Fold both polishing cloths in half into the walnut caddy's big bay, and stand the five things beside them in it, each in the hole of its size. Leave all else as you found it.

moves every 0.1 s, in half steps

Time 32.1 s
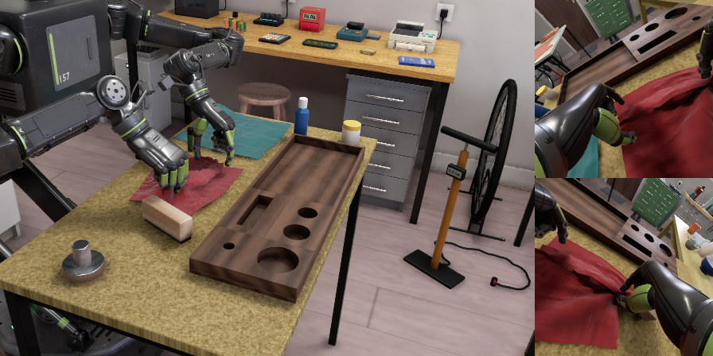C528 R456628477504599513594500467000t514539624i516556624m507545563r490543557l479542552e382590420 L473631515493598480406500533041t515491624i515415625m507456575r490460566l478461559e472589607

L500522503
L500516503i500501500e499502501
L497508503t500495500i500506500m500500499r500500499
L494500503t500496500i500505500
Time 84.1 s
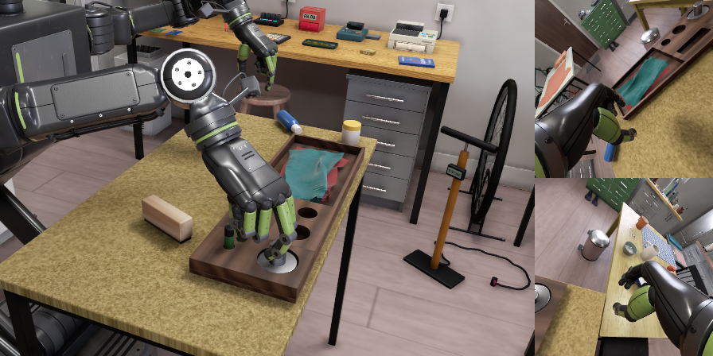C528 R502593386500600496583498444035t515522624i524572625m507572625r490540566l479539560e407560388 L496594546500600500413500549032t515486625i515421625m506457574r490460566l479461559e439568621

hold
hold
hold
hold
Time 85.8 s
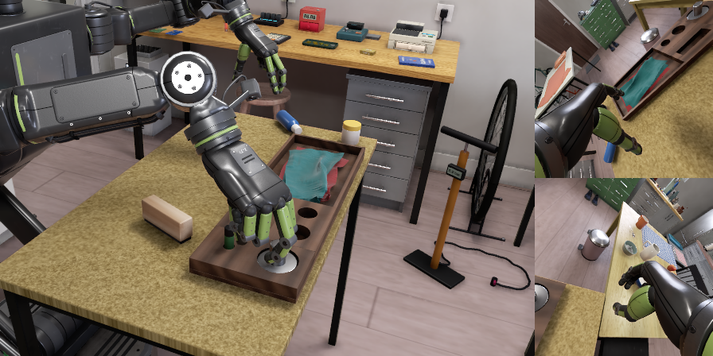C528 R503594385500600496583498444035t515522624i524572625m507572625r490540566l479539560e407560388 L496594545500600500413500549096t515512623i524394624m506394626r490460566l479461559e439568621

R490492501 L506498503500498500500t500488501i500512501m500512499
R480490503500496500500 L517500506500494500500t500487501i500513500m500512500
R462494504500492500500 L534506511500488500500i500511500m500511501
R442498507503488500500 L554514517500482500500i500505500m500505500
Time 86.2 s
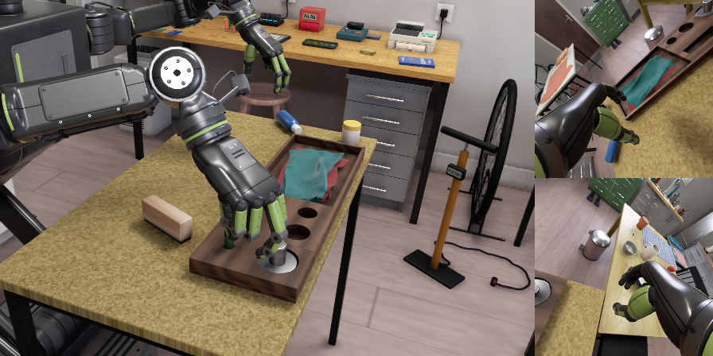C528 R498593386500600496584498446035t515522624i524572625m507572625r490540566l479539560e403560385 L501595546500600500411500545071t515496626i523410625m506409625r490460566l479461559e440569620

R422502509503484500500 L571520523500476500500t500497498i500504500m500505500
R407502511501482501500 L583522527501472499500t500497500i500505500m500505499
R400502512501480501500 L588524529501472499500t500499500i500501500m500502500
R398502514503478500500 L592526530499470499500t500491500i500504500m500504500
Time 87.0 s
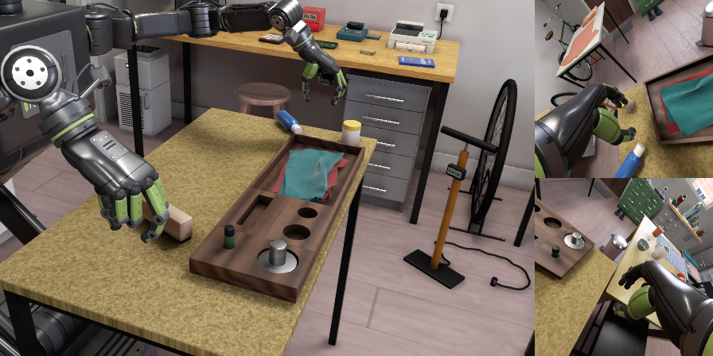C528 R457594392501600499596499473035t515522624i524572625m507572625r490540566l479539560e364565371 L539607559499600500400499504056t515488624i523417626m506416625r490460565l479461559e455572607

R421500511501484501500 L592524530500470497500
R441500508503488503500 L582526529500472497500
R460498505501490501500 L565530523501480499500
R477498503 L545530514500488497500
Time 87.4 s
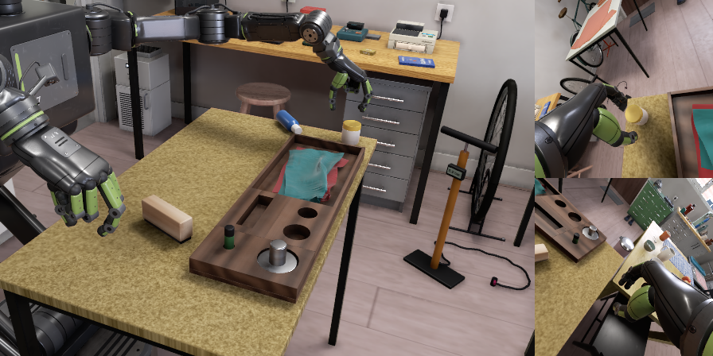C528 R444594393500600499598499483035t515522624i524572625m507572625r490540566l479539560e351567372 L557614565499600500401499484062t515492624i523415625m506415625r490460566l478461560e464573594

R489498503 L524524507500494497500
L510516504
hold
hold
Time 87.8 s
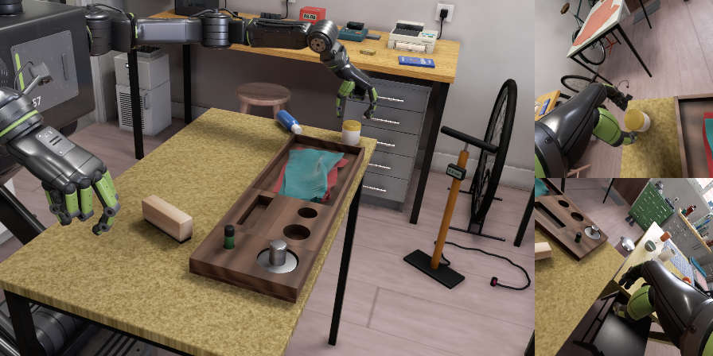C528 R443594394500600499599500483035t515522624i524572625m507572625r490540566l479539560e349567372 L561618566500600500402500482062t515492624i523415625m506415625r490460566l478461560e466575591

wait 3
L499498501
hold
hold
L494504500
L493512499
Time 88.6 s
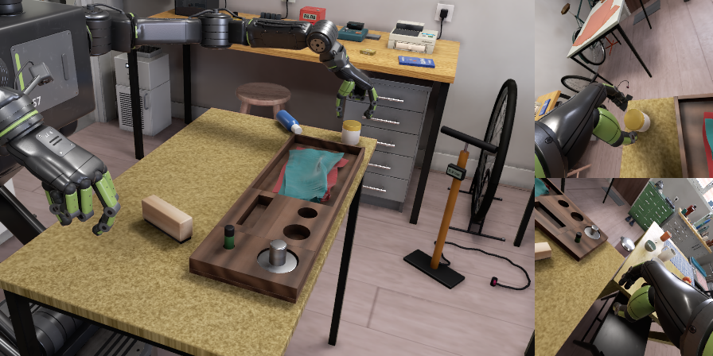C528 R443594394500600499599500483035t515522624i524572625m507572625r490540566l479539560e349567372 L561619566500600500402500482062t515492624i523415625m506415625r490460566l478461560e466575592

L496524499
L496534499t500493500i500506500m500506500
L496530499t500487500i500512500m500512500
L497518500t500488500i500512500m500512500
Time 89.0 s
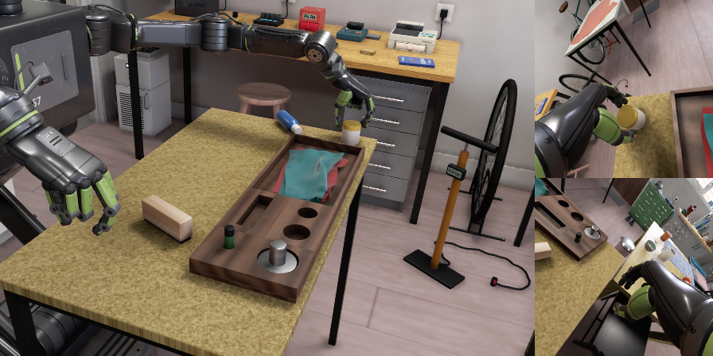C528 R443594394500600499599500483035t515522624i524572625m507572625r490540566l479539560e349567372 L560625566500600500402500482050t515486625i523421626m506421625r490460566l478461560e465578592

L499506501t500500499i500500499m500501500
Lt500495499i500501499m500500499r500500499l501500499
Lt501483497i499506499m500505498r500500497l501500497
Lt502474494i499512498m500511497
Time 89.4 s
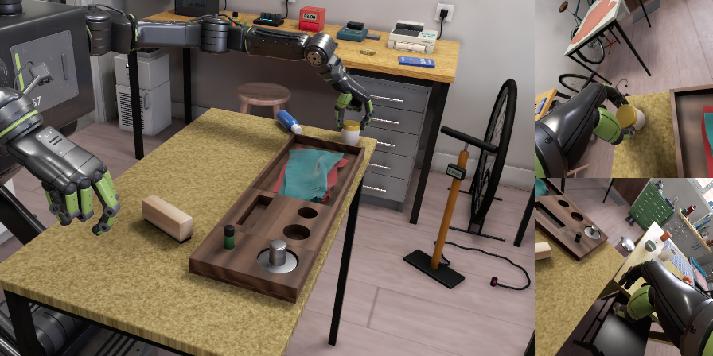C528 R443594394500600499599500483035t515522624i524572625m507572625r490540566l479539560e349567372 L560626566500600500402500482042t515481624i524424625m506423625r490460565l479461559e465578592

Li499512498m500511497r500500497l501500497
Lt502474493i499516497m500515496r500500497
Lr500500497l500500498
Lr500500497l500500498
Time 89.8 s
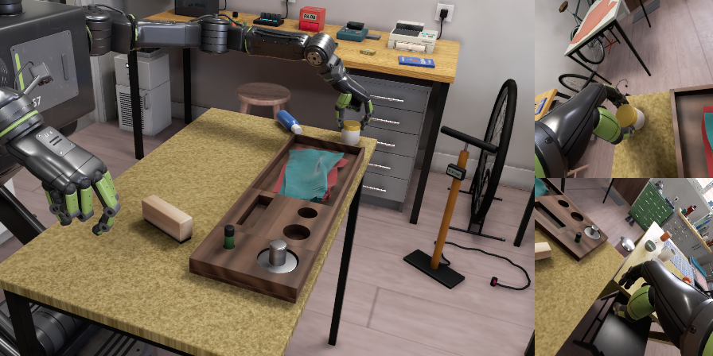C528 R443594394500600499599500483035t515522624i524572625m507572625r490540566l479539560e350567372 L560626566500600500402500482040t515480624i524425625m507425625r490460561l479461555e465578592

Lr500500497l500500498
L499490499
L499478499t504473492r500499498l500499498
L496456493
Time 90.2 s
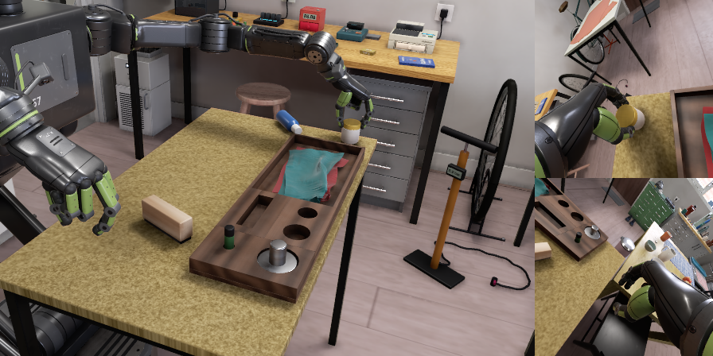C528 R443594394500600499599500483035t515522624i524572625m507572625r490540566l479539560e350567372 L560625566500600500402500482040t515480624i524425625m507425625r491460558l479460553e465578592

L492442486
L486442466500504500500r499499499l500499499
L479452442500508500500
L472470421500510500500e506486489
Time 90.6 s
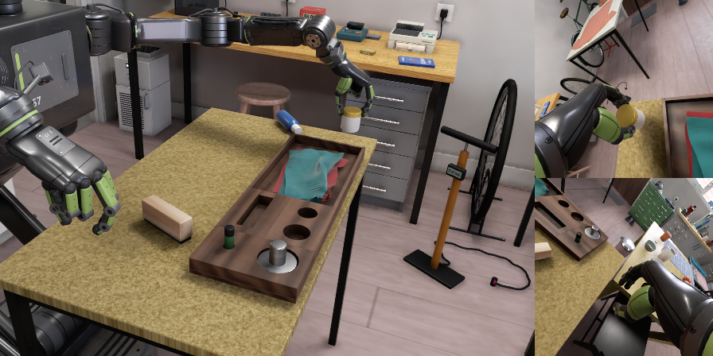C528 R443594394500600499599500483035t515522624i524572625m507572625r490540566l479539560e349567372 L557613558500600500401500485040t515480624i524425625m507425625r490459557l478459552e466574591

L468486408500512500500r500499499l500499499e510492482
L467496404500512500500e513496476
L465498402500512500500
L464498404500512500500
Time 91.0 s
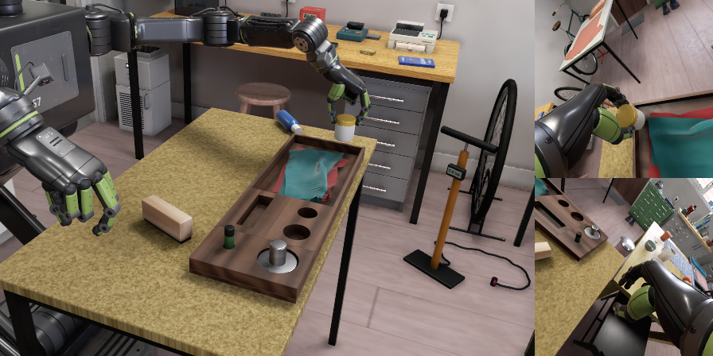C528 R443594394500600500599500483035t515522624i524572625m507572625r490540566l479539560e350567372 L550612537500600500400500494040t515480624i524425625m507425625r490458556l478458551e468573587

L467496404500512500500
L467498404500512500500
L467498404499512501500
L465498405499512501500e514496452
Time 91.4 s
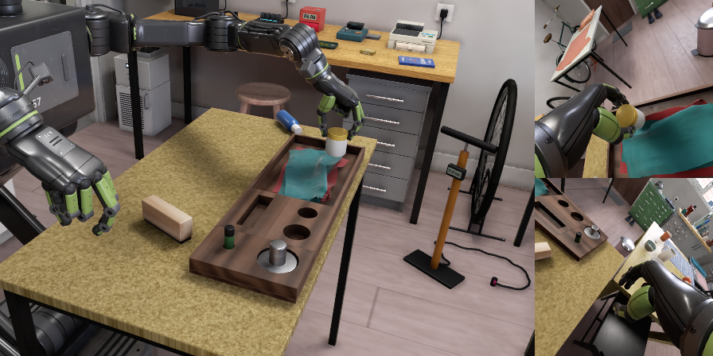C528 R443594394500600499599500483035t515522624i524572625m507572625r490540566l479539560e350567372 L543612515500600500400500503040t515480624i524425625m507425625r490458556l478458551e472574577

L467498404500512500500e514496444
L467496404500512500500e513498439
L467498404500512500500e512494435
R499500501 L467498404500512500500
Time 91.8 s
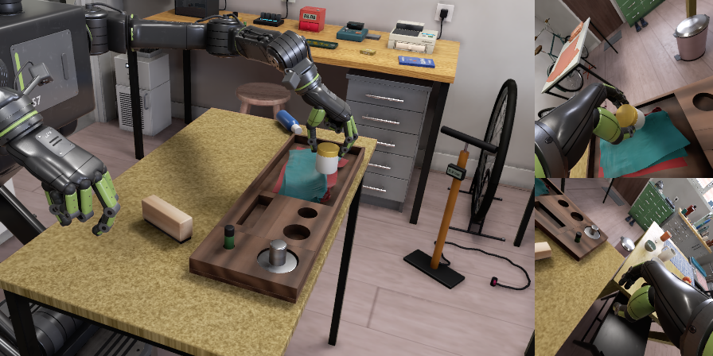C528 R443594393500600500599500483035t515522624i524572625m507572625r490540566l479539560e349567372 L536612493500600500401500512040t515480624i524425625m507425625r490458556l478458551e475572564

L467496404499512499500
L465496405499512499500
L465498405500514500500
L467498406500514500500
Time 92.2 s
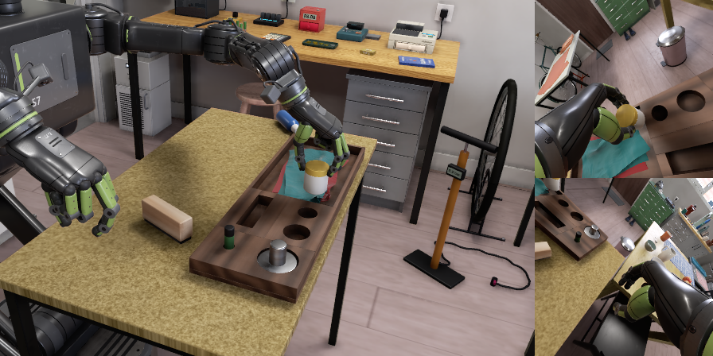C528 R443595393500600500599500483035t515522624i524572625m507572625r490540566l479539560e349567372 L528612471500600500402500522040t515480624i524425625m507425625r490458556l478458551e475573548

L467498406499512499500e491492422
L468496408499510499500
L471496416500510500500
L476504436500508500500
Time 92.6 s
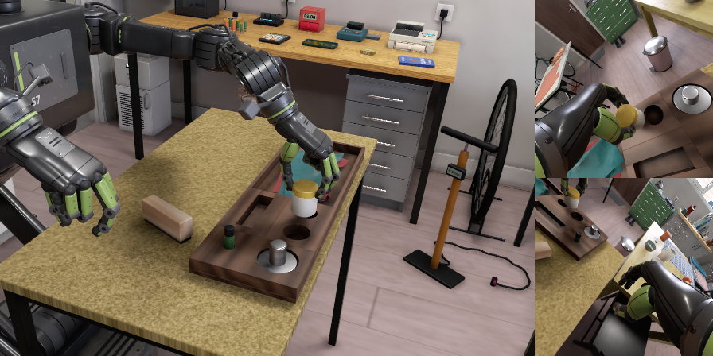C528 R443595393500600500599500483035t515522624i524572625m507572625r490540566l479539560e349566372 L522612451500600501405500530040t515480624i524425625m507425625r490458556l478458551e472571531

L482508456499506499500
L490514479
L496514493
L500508500
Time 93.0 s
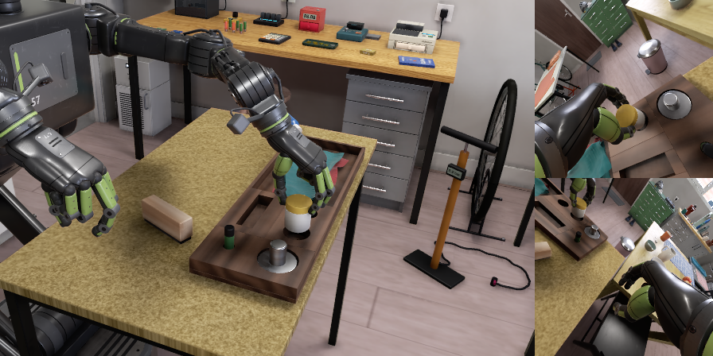C528 R443595393500600500599500483035t515522624i524572625m507572625r490540566l479539560e349566372 L519616444500600500405500533040t516480624i524425625m507425625r490458556l478458551e470573525

hold
L497498503
hold
hold
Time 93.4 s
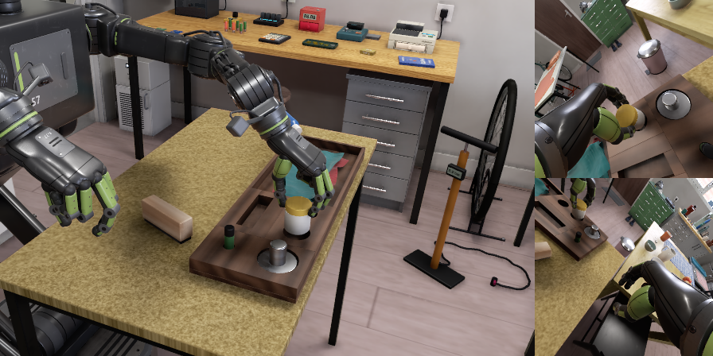C528 R443595393500600500599500483035t515522624i524572625m507572625r490540566l479539560e349566372 L519616444500600500406500533040t516480624i524425625m507425625r490458556l478458551e470573525

Li497515497m499513497r500499500
hold
hold
hold
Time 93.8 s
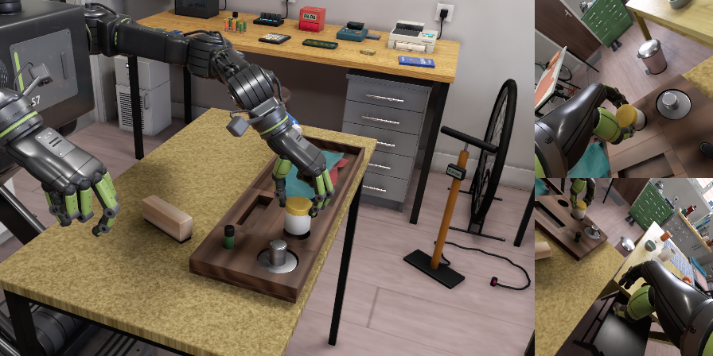C528 R443595393500600500599500483035t515522624i524572625m507572625r490540566l479539560e349566372 L519616444500600500405500533040t516480624i523425625m506425625r490457556l478458551e470573525

L499498504
hold
hold
L500496503
hold
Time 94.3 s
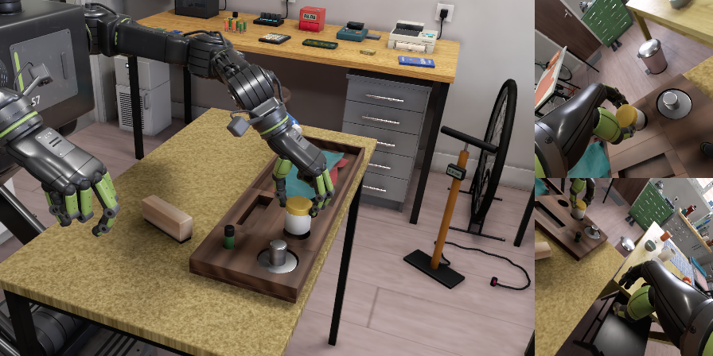C528 R443595393500600500599500483035t515522624i524572625m507572625r490540566l479539560e349566372 L519616444500600500405500533040t516480624i523425625m506425625r490457556l478458551e470573526

Re503510500 L499500501
L499508501
L500518503501500501500
L501524501
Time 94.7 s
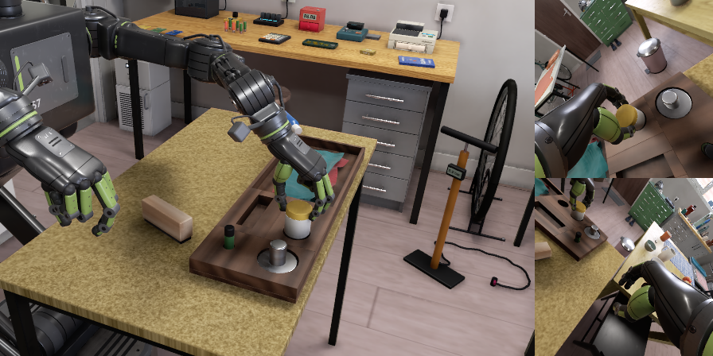C528 R443594393500600500599500483035t515522624i524572625m507572625r490540566l479539560e350568372 L520619444500600501405500533040t516480624i523425625m506425625r490457556l478458551e470575525

L500530503
L500524503
L499514504t501486498i500508499m500507499
L497504503t499500500i500501500m500501500
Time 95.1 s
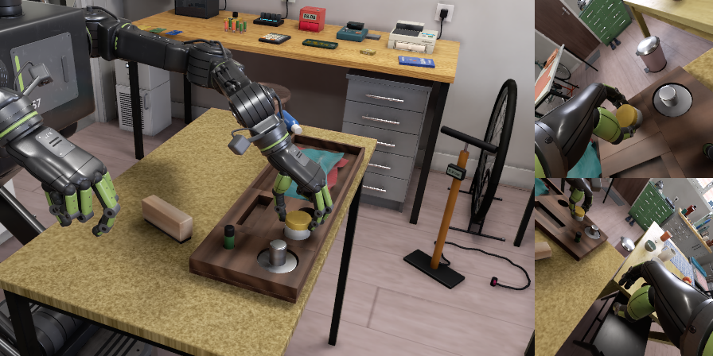C528 R443594393500600500599500483035t515522624i524572625m507572625r490540566l479539560e350568372 L520624444500600501405500533041t516481624i524424625m506425625r490457556l478458551e470578525

L499502501t500502500i500498500m500498500
L499502501t500503500i499496500m500496500
Lt500508500i500492500m500492500r500501502l500501501
Lr500500504l501503503
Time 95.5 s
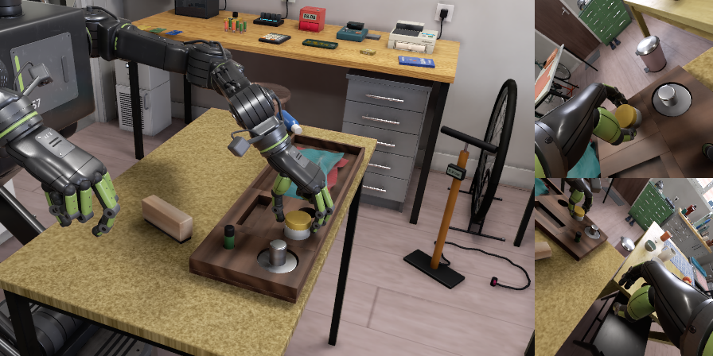C528 R443595393500600500599500483035t515522624i524572625m507572625r490540566l479539560e350568372 L520625444500600501406499533054t515487624i523418625m506418625r490458557l478459551e470579525

Lt500504500i501498500m501498500r500501503l500501504
Lr500503504l500501503
Lr500502504l501501505
Lr500502504
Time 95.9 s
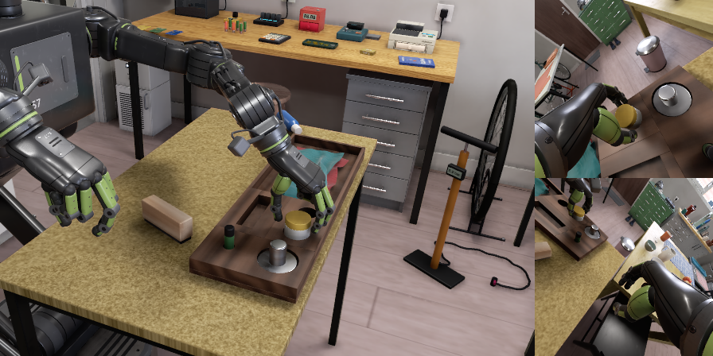C528 R443595393500600500599500483035t515522624i524572625m507572625r490540566l479539560e350568372 L520625444500600501405499533056t515489624i524417625m507418625r490460563l479461557e470579525

Lr500500502l501500504
Lr500500502l500500502
hold
L499492501r500500502
L497482503
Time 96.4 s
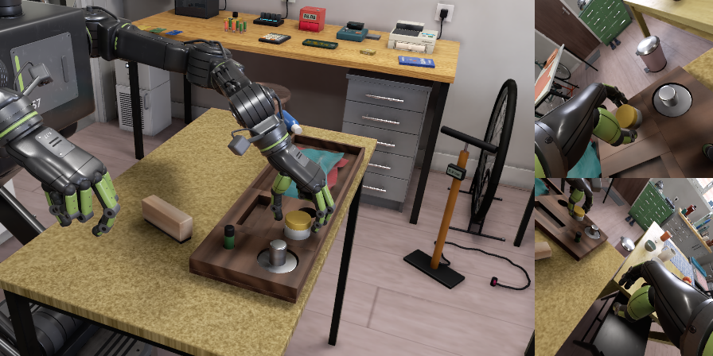C528 R443595393500600500599500483035t515522624i524572625m507572625r490540566l479539560e350568372 L520624444500600501405499533056t515489624i524418625m507418625r490460566l479461560e470578525

L496468504500502500500
L493452504500506500500
L487448504500512500500t500497500i500502500m500502500
L480458503500516500500t500487499i499506500m500506499r500499498l500500498
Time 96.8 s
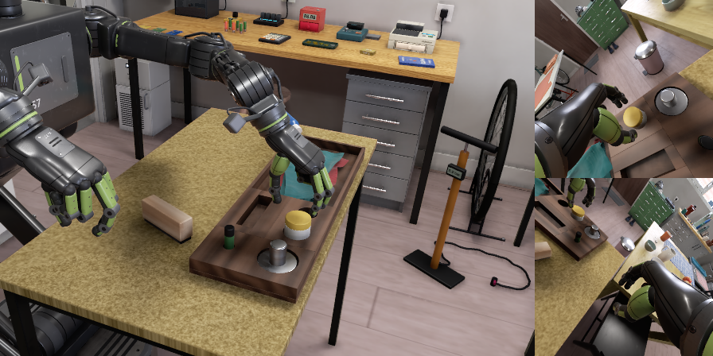C528 R443595393500600500599500483035t515522624i524572625m507572625r490540566l479539560e350568372 L518614444500600501408500539053t515487624i524419625m507419625r490460566l479461560e471574526

L472474506499524501500t500496500i500502500m500502500r500499500l500500499
L465486507499530501500t501486498i499508499m500508498r500500498l500500499e511496534
L463496508500534500500t500503500i500501500m500500501r500500501l500500501
L460498508500536500500
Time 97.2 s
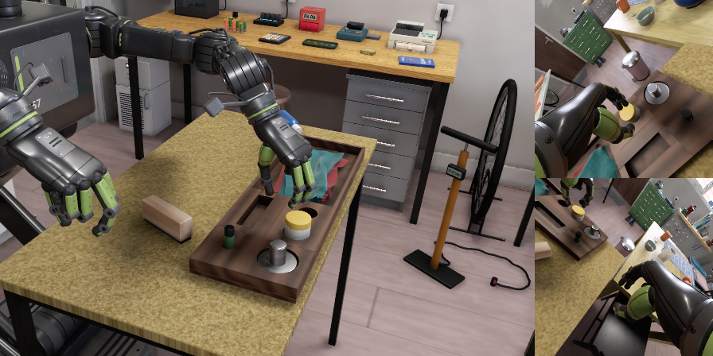C528 R443595393500600500599500483035t515522624i524572625m507572625r490540566l479539560e350568372 L510612445500600501419500559040t516479624i523424625m507424625r490460565l478461559e473574533

L459498507500538500500t499507501m500497501
L459500507500538500500
L459500507499536501500
L459498507499536501500
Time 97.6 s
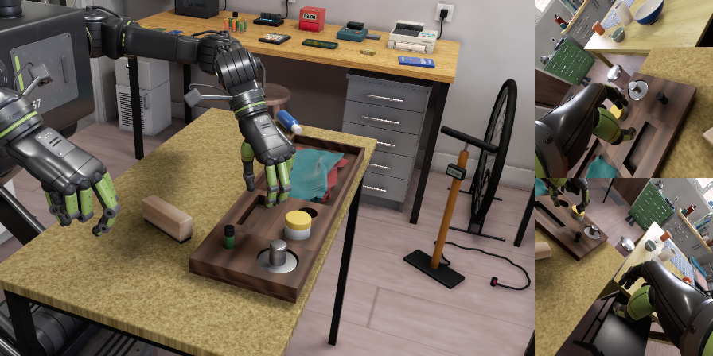C528 R443594393500600500599500483035t515522624i524572625m507572625r490540566l479539560e350568372 L501612446500600500439500579047t515484624i523423625m507422625r490460566l478461559e474576540

L459498507501536501500
L459498507501536501500
L459498507500536500500
L459498507500536500500
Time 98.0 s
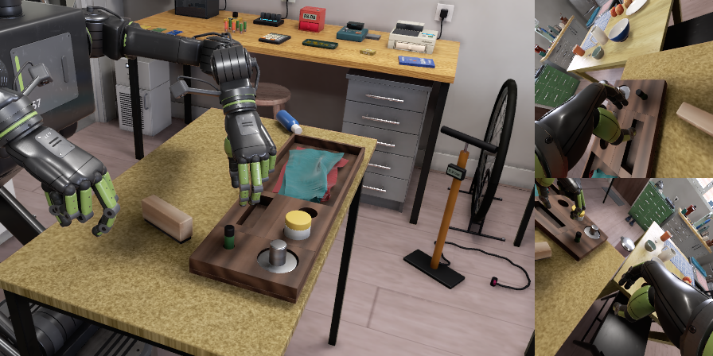C528 R443595393500600500599500483035t515522624i524572625m507572625r490540566l479539560e350568372 L492612447501600501463500593047t515484624i523423625m507422625r490460566l478461559e475579544

L459498507499536501500
L459498507499538501500e501500507
L460498508500536500500e501498504
L459498507500536500500
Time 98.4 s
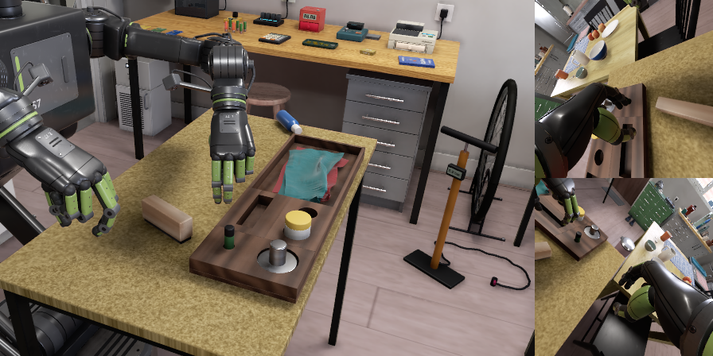C528 R443595393500600500599500483035t515522624i524572625m507572625r490540566l479539560e350568372 L483612449501600500491500600047t515484624i523423625m507422625r490460566l478461559e475579546

L458498508501536501500
L459498507501536501500
L459498507499538501500
L460498508499536501500
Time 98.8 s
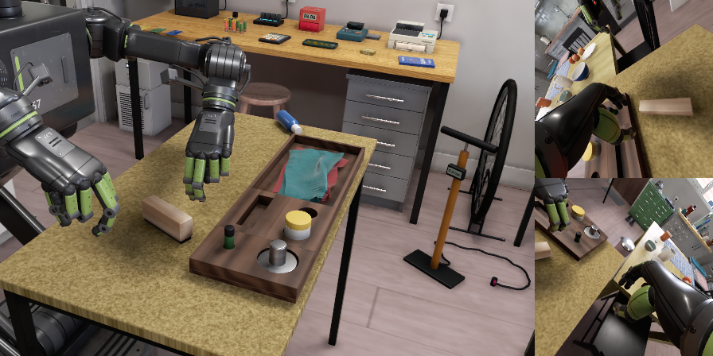C528 R443595393500600500599500483035t515522624i524572625m507572625r490540566l479539560e350568372 L474612450500600500519500598047t515484624i523423625m507422625r490460566l478461559e475582546

L459498507500536500500
L459498507500536500500
L459498507500536500500
L459498507501536501500
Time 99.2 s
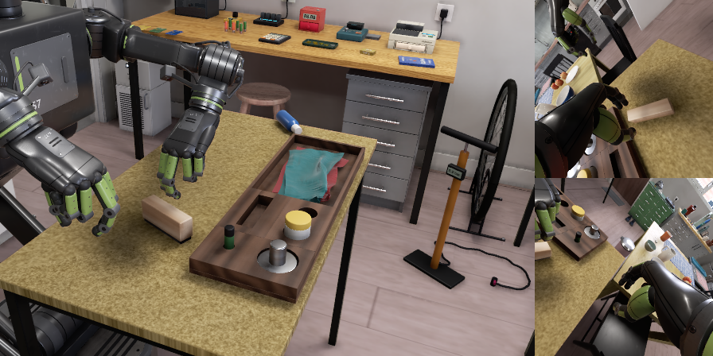C528 R443595393500600500599500483035t515522624i524572625m507572625r490540566l479539560e350568372 L465612451501600500545500589047t515484624i523423625m507422625r490460566l478461559e474583543

L462500507501534501500
L467502507500530500500
L475510506500522500500
L482526504500516500500
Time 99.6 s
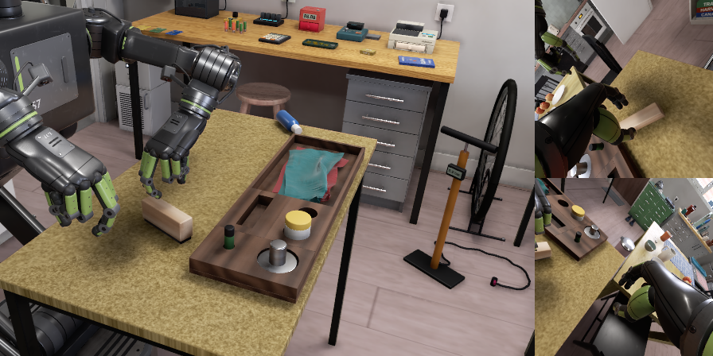C528 R443595393500600500599500483035t515522624i524572625m507572625r490540566l479539560e350568372 L459614452500600500562500578047t515484624i523423625m507422625r490460566l478461559e473585540

L490532504
L496528504500504500500
L499516501
L499506501
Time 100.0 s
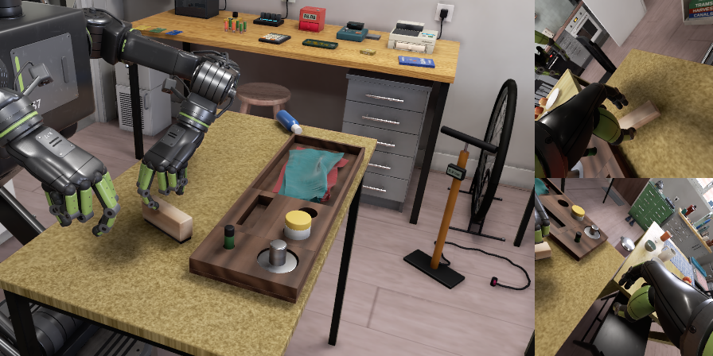C528 R443595393500600500599500483035t515522624i524572625m507572625r490540566l479539560e350568372 L458620452500600500565500576047t515484624i523423625m507422625r490460566l478461559e473589540

hold
hold
hold
L500504503e500498503
L500512503e499504501
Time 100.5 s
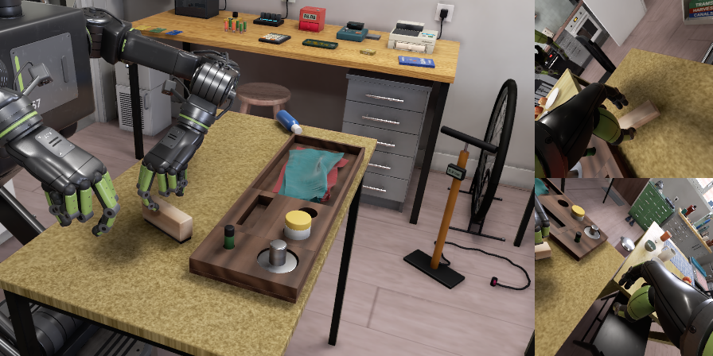C528 R443594393500600500599500483035t515522624i524572625m507572625r490540566l479539560e350568372 L458621452500600500565500576047t515484624i523423625m507422625r490460566l478461559e473589541

L500524503e499508504
L500534503t500493500i500506500m500506500e497514503
L500528503t500487500i500512500m500512500
L500518503t500487500i500512500m500512500
